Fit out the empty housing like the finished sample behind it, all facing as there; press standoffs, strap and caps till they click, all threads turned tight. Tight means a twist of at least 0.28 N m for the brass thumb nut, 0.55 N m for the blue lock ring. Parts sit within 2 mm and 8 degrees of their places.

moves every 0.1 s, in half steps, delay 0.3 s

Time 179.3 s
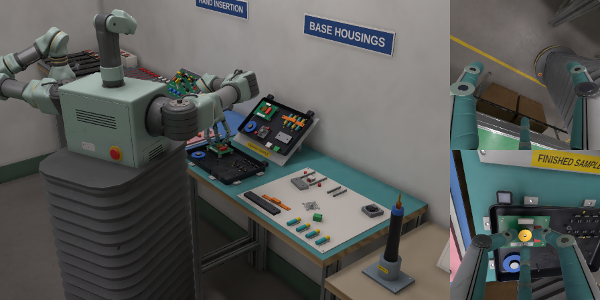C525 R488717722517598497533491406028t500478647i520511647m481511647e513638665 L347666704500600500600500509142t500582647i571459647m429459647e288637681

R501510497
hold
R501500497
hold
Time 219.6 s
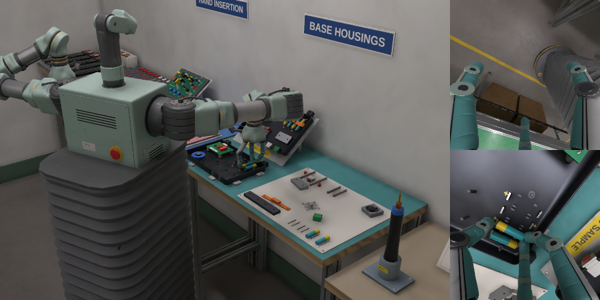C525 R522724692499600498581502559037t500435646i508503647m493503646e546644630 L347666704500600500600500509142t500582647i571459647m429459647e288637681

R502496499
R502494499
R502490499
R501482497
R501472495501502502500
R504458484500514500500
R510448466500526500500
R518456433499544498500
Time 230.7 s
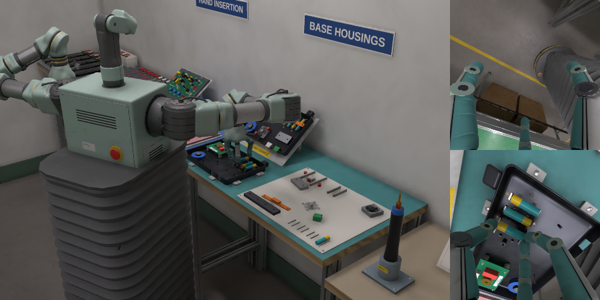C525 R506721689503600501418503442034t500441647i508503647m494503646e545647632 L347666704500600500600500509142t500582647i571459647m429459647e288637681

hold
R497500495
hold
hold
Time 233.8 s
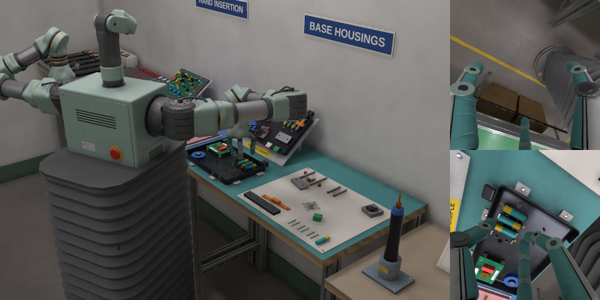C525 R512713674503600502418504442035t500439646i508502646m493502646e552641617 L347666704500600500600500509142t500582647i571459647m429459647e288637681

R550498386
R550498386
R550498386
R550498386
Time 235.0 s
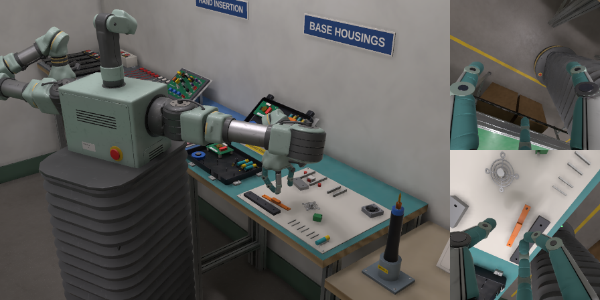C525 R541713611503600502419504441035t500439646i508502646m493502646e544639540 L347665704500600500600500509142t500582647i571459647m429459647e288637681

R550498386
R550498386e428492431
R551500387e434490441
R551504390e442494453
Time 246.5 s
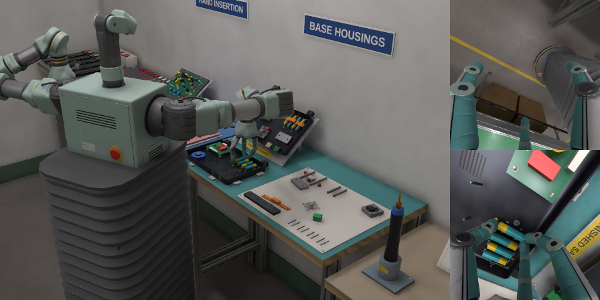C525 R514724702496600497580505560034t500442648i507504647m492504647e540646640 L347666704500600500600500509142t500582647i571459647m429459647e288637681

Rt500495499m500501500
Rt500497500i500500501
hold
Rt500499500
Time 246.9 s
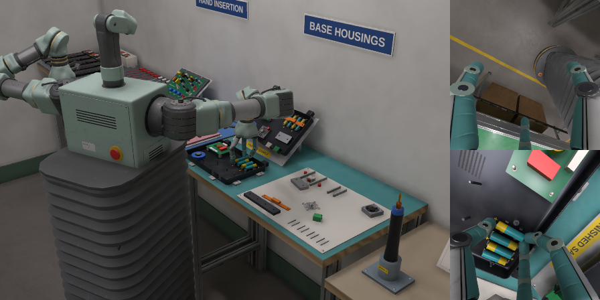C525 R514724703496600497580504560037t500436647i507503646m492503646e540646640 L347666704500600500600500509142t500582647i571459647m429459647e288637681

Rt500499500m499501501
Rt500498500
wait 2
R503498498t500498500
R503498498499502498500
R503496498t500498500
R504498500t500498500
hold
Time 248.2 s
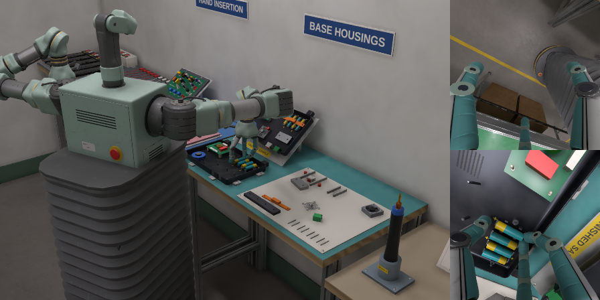C525 R515724703497600497581504559042t500430647i507502647m491502647e540646640 L347666704500600500600500509142t500582647i571459647m429459647e288637681

Rt500509501
Rt500509501
Rt500509501
R502498499t500510500
Rt500510500
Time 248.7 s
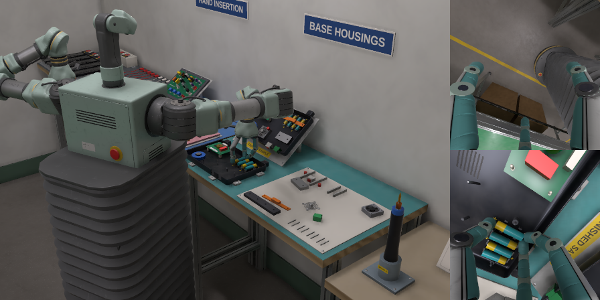C525 R515724703497600497581504559035t500439648i507502647m491502647e540646640 L347666704500600500600500509142t500582647i571459647m429459647e288637681

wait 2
Rt500492499
R504498500
Rt500492499
Rt500492498
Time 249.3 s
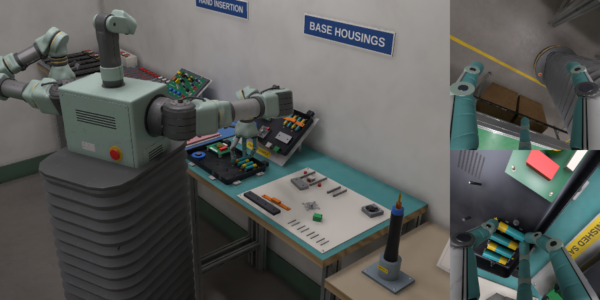C525 R515724703497600497581504559035t500441648i507503647m491503647e540646640 L347666704500600500600500509142t500582647i571459647m429459647e288637681

Rt500495499
Rt500497500
hold
hold
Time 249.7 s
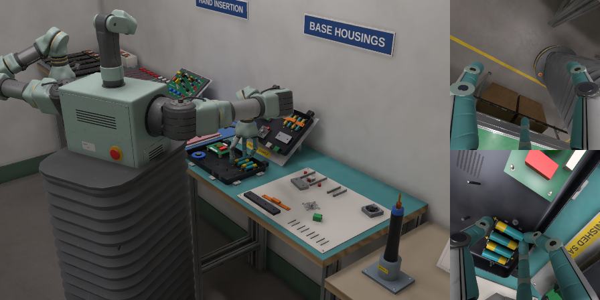C525 R515724703497600497581504559042t500430647i507502647m491502647e540646640 L347666704500600500600500509142t500582647i571459647m429459647e288637681

hold
Rt500499500
Rm500501500
R502494499
R502490499
R502480499
R497472495
R482472483503500498500t500503500
R467480473504500495500t500505500
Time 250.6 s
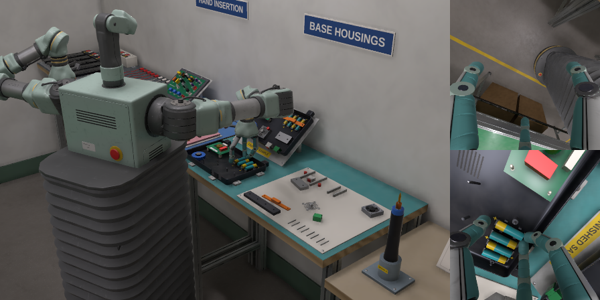C525 R515722703497600497581504559042t500429647i507503647m491503647e540645640 L347666704500600500600500509142t500582647i571459647m429459647e288637681

R464486471504500495500t500505500
R472490477t500504500
R484494484502500499500
Rt500502500
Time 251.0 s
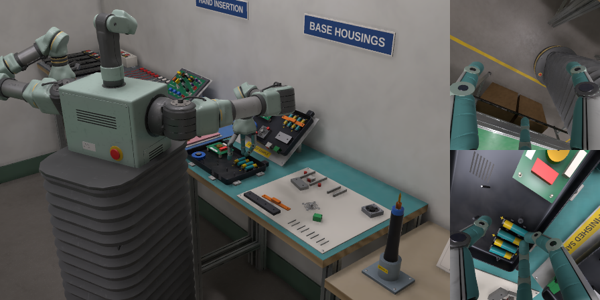C525 R511719700499600499581502559040t500433647i507503647m491503647e541642638 L347666704500600500600500509142t500582647i571459647m429459647e288637681

hold
hold
Rt500513500
Rt500529500
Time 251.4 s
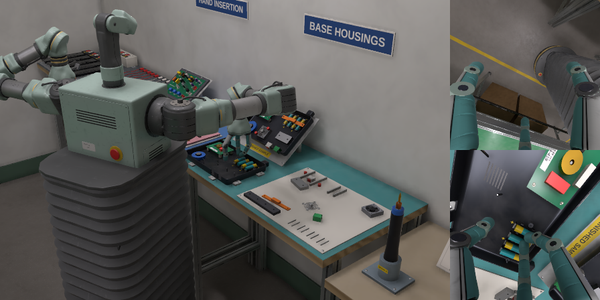C525 R508718698500600500581500559038t500436647i507503647m491503647e542642638 L347666704500600500600500509142t500582647i571459647m429459647e288637681

Rt500520503
Rt500516503
Rt500516501
Rt500520499
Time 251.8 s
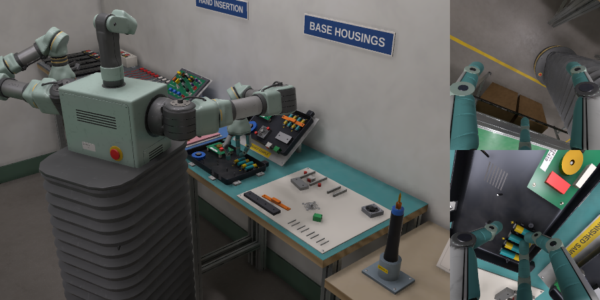C525 R508718698500600500581500559023t500459648i507503647m491503647e542642638 L347666704500600500600500509142t500582647i571459647m429459647e288637681

Rt500521497
Rt500515497
hold
hold
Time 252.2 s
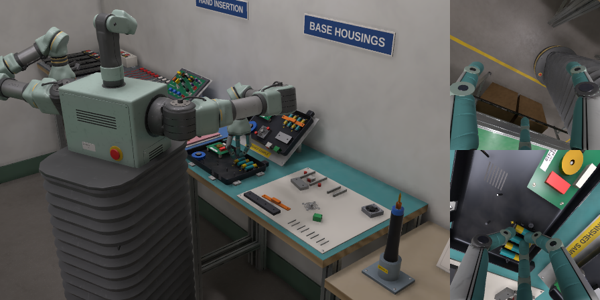C525 R508718698500600500581500559007t500483648i507503647m491503647e542642638 L347666704500600500600500509142t500582647i571459647m429459647e288637681

hold
R501504497t500505500i497499500m505499500
R501510497
R501512497t500505500
R502512499t500506500
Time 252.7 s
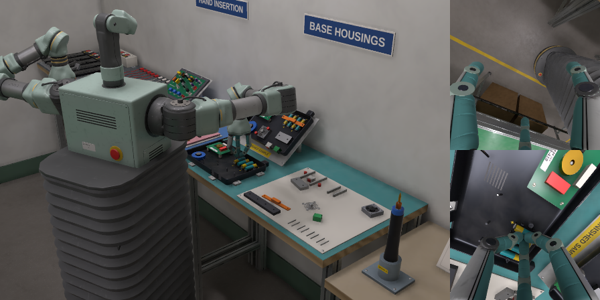C525 R508718698500600500581500559002t500489647i507503647m492503647e542642638 L347666704500600500600500509142t500582647i571459647m429459647e288637681

R503512501t500504498i493496496m508497496
R504516500t500505497i492496496m508496496
R504522500t500508495i488493493m512493493
R506530499t500521487i473485478m527485478
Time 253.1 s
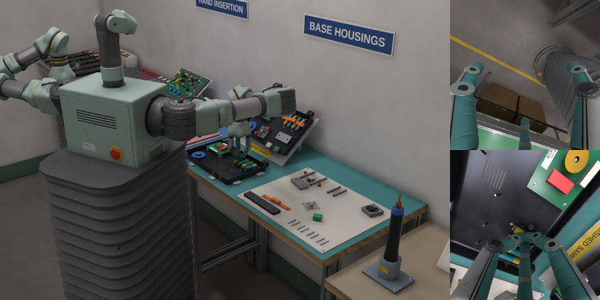C525 R509721698500600500581500559000t500492647i506504648m493503648e541644638 L347666704500600500600500509142t500582647i571459647m429459647e288637681

R506530499t500530478i463479463m538479463
R503528498t500530477i463480462m538480462
R501520495
R500512496i464480464
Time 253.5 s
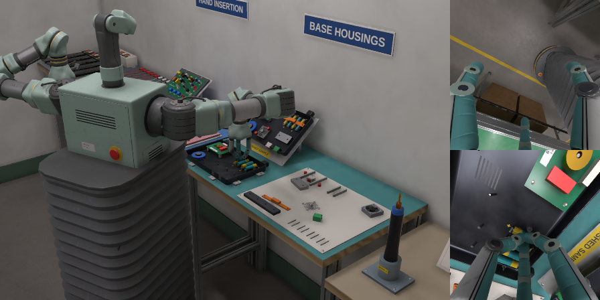C525 R509723699500600500581500559000t500493646i505502647m494501647e541645638 L347666704500600500600500509142t500582647i571459647m429459647e288637681

R499498494t500529478
R499486491
R505478485
R512474477i464479463
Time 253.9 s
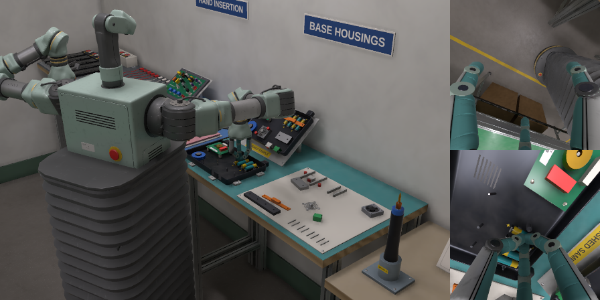C525 R509723699500600500581500559000t500494646i504503646m494502647e541645638 L347666704500600500600500509142t500582647i571459647m429459647e289637681

R519486473
R521500473
R515512482
R503518489t500524483i469482471m532483471
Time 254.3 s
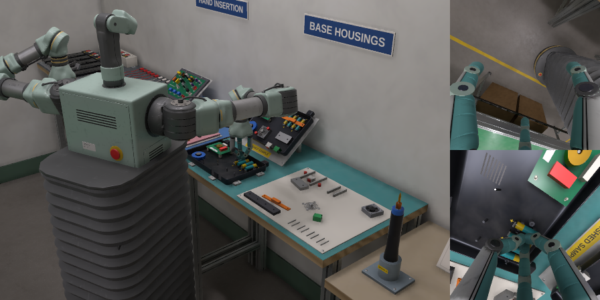C525 R511720695500600500581500559000t500494646i504503647m495502647e543642635 L347666704500600500600500509142t500582647i571459647m429459647e288637681

R496522493t500518488i475486480m526487480
R494528494t500512493i483490488m518491488
R496530493t500521486i472484476m529485476
R499528494t500528478i464479463m536480463
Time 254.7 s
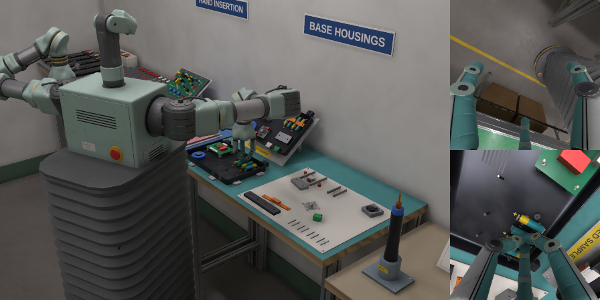C525 R512722693500600500581500559000t500494645i505503647m495503647e544644633 L347666704500600500600500509142t500582647i571459647m429459647e288637681

R500520493
R500510493
R501498495t500528479m536480464
R503486493t500529479
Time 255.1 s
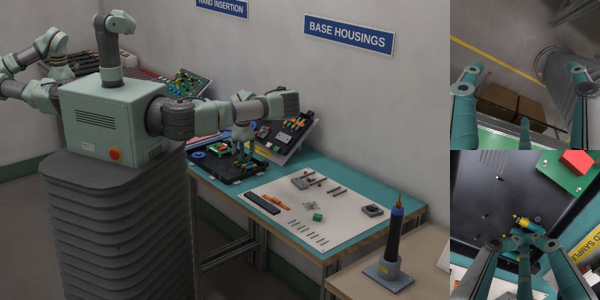C525 R512723694501600501581499559000t500494645i505503646m495502646e544645633 L347666704500600500600500509142t500582647i571459647m429459647e288637681

R510478485
R514474477
R516486472
R516502472
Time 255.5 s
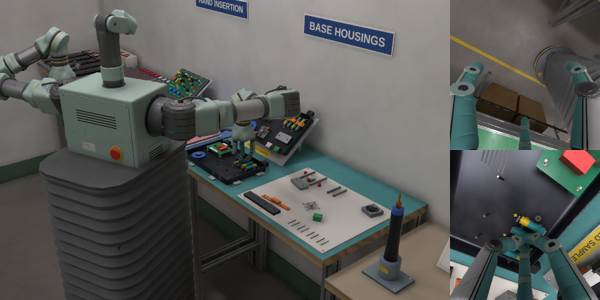C525 R513721692500600500581500559000t500494645i504503646m495502646e545643633 L347666704500600500600500509142t500582647i571459647m429459647e288637681

R513514483t500523484i469482472m532483472
R509518492t500517489i476486480m525487480
R505520501t500511493i483490488m518491488
R504528500t500505497i491495494m510497495
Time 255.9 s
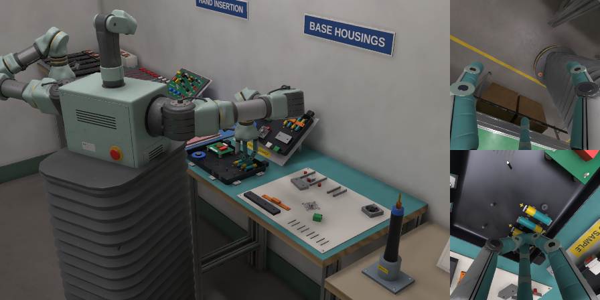C525 R516721688500600500581500559000t500494645i505503646m495502646e547643628 L347666704500600500600500509142t500582647i571459647m429459647e288637681

R504530500t500506496i490494493m511496493
R503526498t500519488i475486480m525488481
R502520496t500529479i465481465m535482466
R501510495t500530479i464480464m536481465
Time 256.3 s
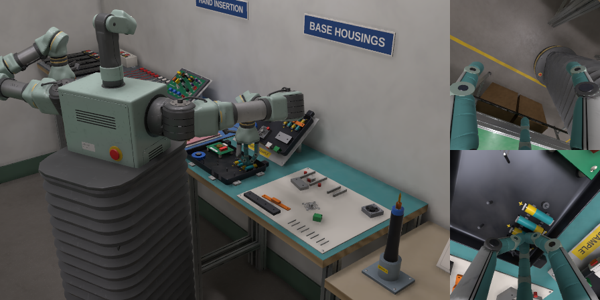C525 R516723689500600500581500559000t500492646i506503647m494502646e547644628 L347666704500600500600500509142t500582647i571459647m429459647e288637681

R500496493
R501484490
R507476484i464479464m536480465
R512474477
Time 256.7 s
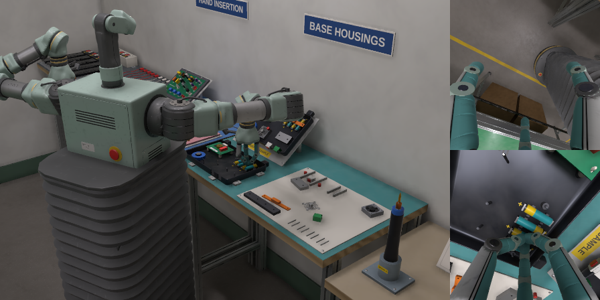C525 R516723689500600500580500559000t500494645i505503646m495502645e547644628 L347666704500600500600500509142t500582647i571459647m429459647e289637681

R517486474
R520502474
R513514483
R505518490
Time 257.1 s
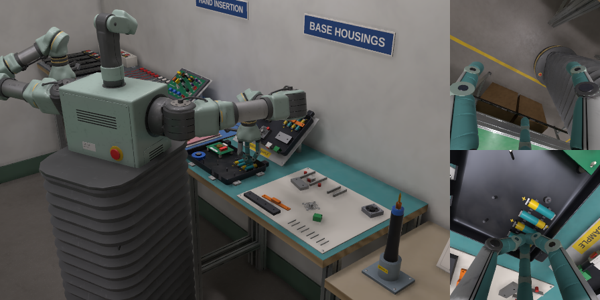C525 R518720685500600500581500559000t500494645i505503646m495503646e549641625 L347666704500600500600500509142t500582647i571459647m429459647e288638681

R499522494t500526482i467480467m534481468
R496526493t500520487i473483476m528485477
R496528493t500527479i465479463m536480464
R496528493t500528479i465479464
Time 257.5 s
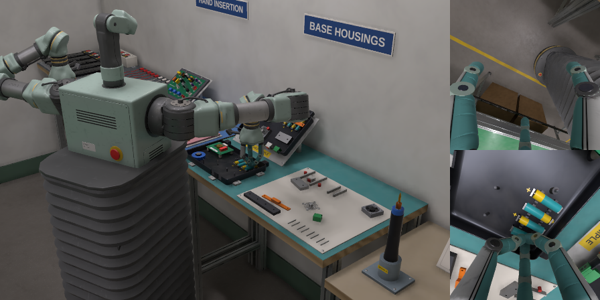C525 R520723684500600500581500559000t500494645i505503646m495503646e549643623 L347666704500600500600500509142t500582647i571459647m429459647e288637681

R499520494498500501500
R500510493
R501498495t500529479i464479464m536480464
R502486496
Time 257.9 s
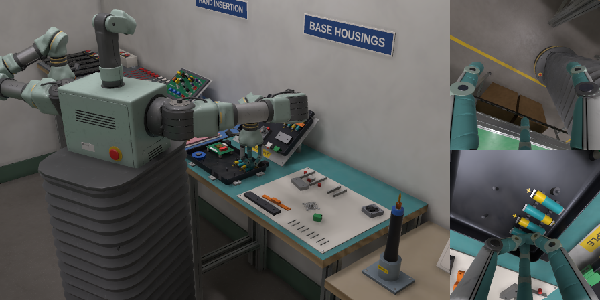C525 R519723684501600501581499559000t500494645i504503646m495502646e549643623 L347666703500600500600500509142t500582647i571459647m429459647e288637681

R505478490
R510474485
R515482475t500526481i467480467m534481468
R519492473t500520487i473483476m528485477
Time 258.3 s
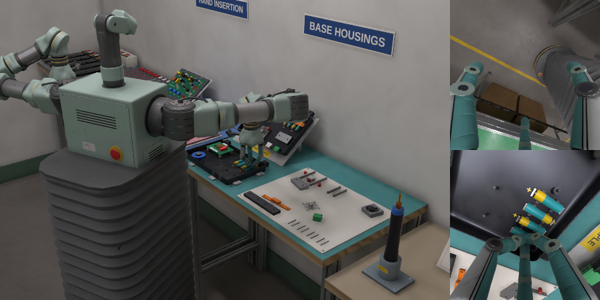C525 R520722683500600500581500559000t500495645i505503646m495503646e550642622 L347666704500600500600500509142t500582647i571459647m429459647e288637681

R514498480t500514491i480487484m521489485
R507498491t500507495i488491491m514494492
Rt500501499i496496497m505499498
Rt500501499i497497497m504500498
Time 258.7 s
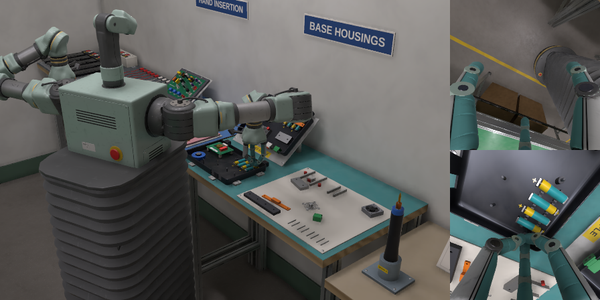C525 R523720679500600500581500559000t500494646i505503647m494503646e551641618 L347666704500600500600500509142t500582647i571459647m429459647e288637681

Ri497497497
R501496497500502500500t500502498
R501484495500510500500t500497499i501499498m500502499
R503472489500520500500t500489500i510505500m491507500
R508466470500544500500t500485501i515508501m485510501
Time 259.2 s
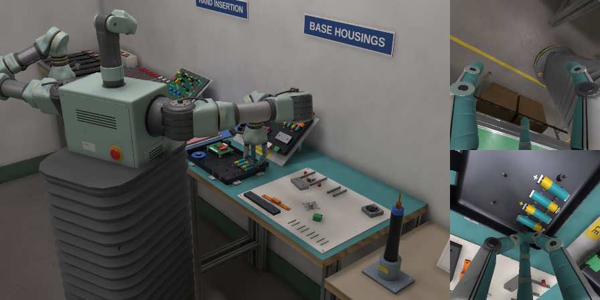C525 R523719679500600500581500558000t500491646i507503647m494503647e552641618 L347666704500600500600500509142t500582647i571459647m429459647e288637681

R513468448500566500500t500487501i513508501m486508501
R518478433500584500500t500494500
R517488431500590500500i503502500m497501500
R516496434500590500500i500501500
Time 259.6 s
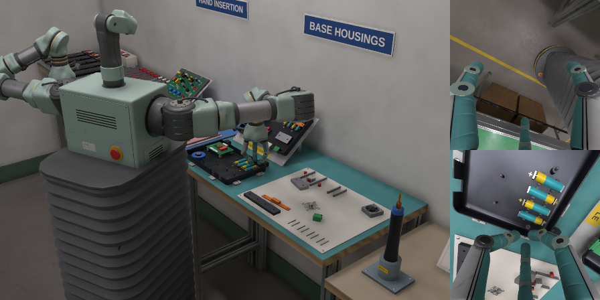C525 R524714673500600500595500531030t500476646i520510647m481512647e553639612 L347666704500600500600500509142t500582647i571459647m429459647e288637681

R515498440500590500500t500501501
R514498442500592500500m501499500
R514498442501592502500i499500500
R514498442500592500500
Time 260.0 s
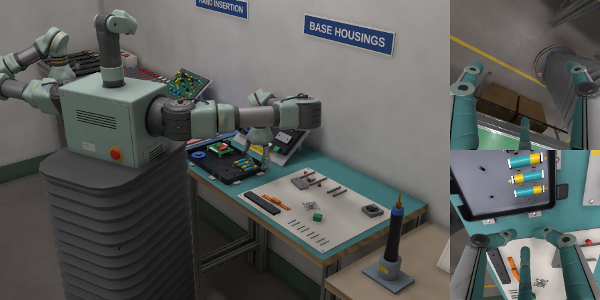C525 R527713663500600500598500480032t500476646i521511647m479513647e556641600 L347666704500600500600500509142t500582647i571459647m429459647e288637681

R514498442500592500500
R512498446500590500500t500501500i499500500
R514498445500590500500
R514500445500590500500
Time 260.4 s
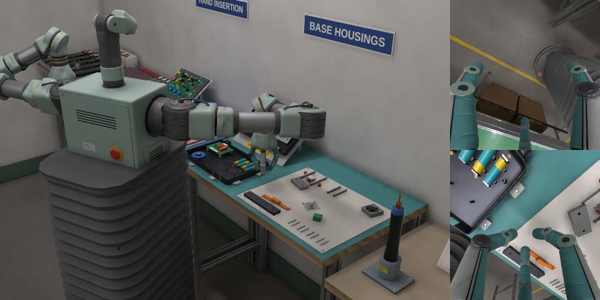C525 R530713651500600500564500423030t500477647i520511647m480512647e557643588 L347666704500600500600500509142t500582647i571459647m429459647e288637681

R513498443500592500500
R514498442500592500500
R513498441500592500500
R516502437500592500500
